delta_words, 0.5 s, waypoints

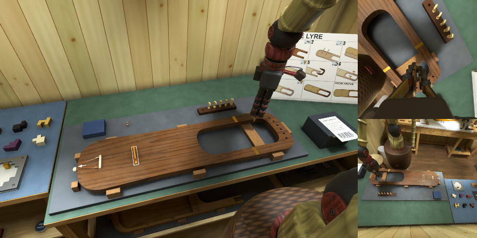R 284 498 577, -1 100 0, 32 0 95, 4. Camera 622, 0 68 73, 100 0 0

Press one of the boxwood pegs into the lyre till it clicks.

R right 67 near 44 ccw 22 close 4
